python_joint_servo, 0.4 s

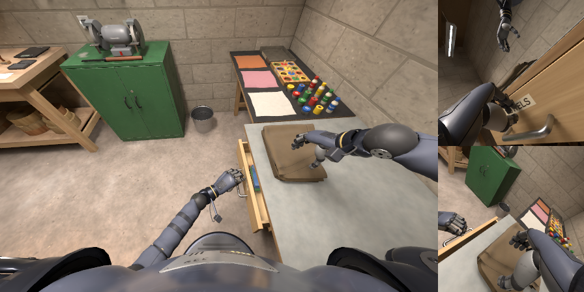R joints 41 91 -47 137 66 -52 34, 406 -294 972, 0 1 -100, 94 34 0, 70, tips 15 4 124, 21 89 126, 4 89 125, -12 90 122, -27 88 110. L joints -5 4 -31 81 -58 31 55, 421 -105 735, 45 -68 -58, -31 48 -82, 8, tips 15 -36 125, 21 -61 128, 4 -57 125, -13 -57 122, -28 -60 109. Torso joints 694. Base. Head 0 53. Camera 125 1 1397, 61 0 -80, 0 -100 0
right.servo_j([0.707, 1.588, -0.825, 2.391, 1.149, -0.913, 0.600])
right.gripper.move(0.070)
right.move_thumb(0.015, 0.004, 0.124)
right.move_index(0.021, 0.089, 0.126)
right.move_middle(0.004, 0.089, 0.125)
right.move_ring(-0.012, 0.090, 0.122)
right.move_little(-0.027, 0.088, 0.110)
left.servo_j([-0.083, 0.063, -0.534, 1.407, -1.011, 0.541, 0.964])
left.gripper.move(0.008)
left.move_thumb(0.015, -0.036, 0.125)
left.move_index(0.021, -0.061, 0.128)
left.move_middle(0.004, -0.057, 0.125)
left.move_ring(-0.013, -0.057, 0.122)
left.move_little(-0.028, -0.060, 0.109)
torso.move(0.694)
base.move(0.000, 0.000, 0.000)
head.move(0.000, 0.919)

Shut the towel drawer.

right.servo_j([0.706, 1.590, -0.826, 2.389, 1.151, -0.909, 0.597])
right.move_index(0.021, 0.090, 0.125)
right.move_little(-0.027, 0.091, 0.108)
left.servo_j([-0.065, 0.021, -0.549, 1.371, -1.016, 0.527, 0.945])
left.gripper.move(0.015)
left.move_thumb(0.015, -0.035, 0.125)
left.move_index(0.022, -0.075, 0.127)
head.move(-0.001, 0.919)
